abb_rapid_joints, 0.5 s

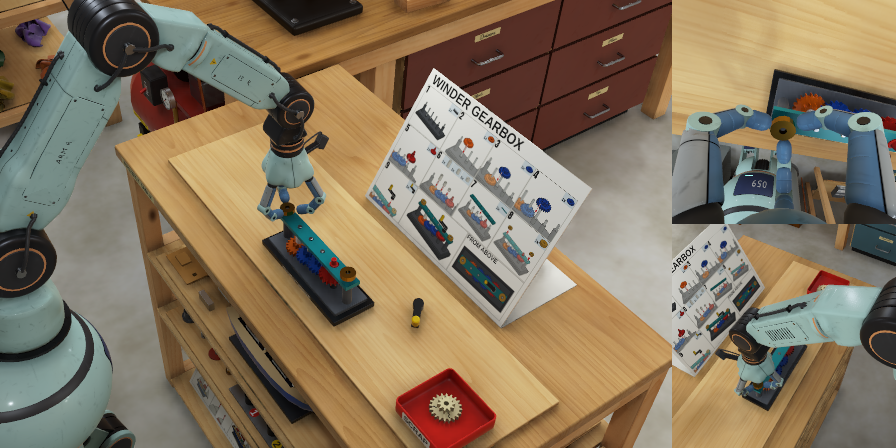R joints 9 23 104 2 45 104, 464 -74 97, -1 0 -100, -41 -91 0, 32, tips 0 -24 131, 20 13 132, -21 12 132. Torso joints 279. Base. Camera -288 -1022 1222, 49 53 -69, 75 -66 2
MoveAbsJ [8.8,23.2,104.2,1.6,45.3,104.3], vmax, fine, tool0;
g_MoveTo 31.8;
Set_thumb [0.0,-23.6,131.3];
Set_index [20.1,12.7,131.9];
Set_middle [-21.1,12.2,132.4];
Set_torso [278.7];
Set_base [0.0,0.0,0.0];

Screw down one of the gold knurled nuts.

MoveAbsJ [8.7,23.3,104.1,1.8,45.5,36.2], vmax, fine, tool0;
g_MoveTo 33.2;
Set_thumb [0.0,-23.9,131.7];
Set_index [21.3,12.8,132.9];
Set_middle [-21.4,12.2,132.3];
Set_base [-0.2,0.2,0.0];
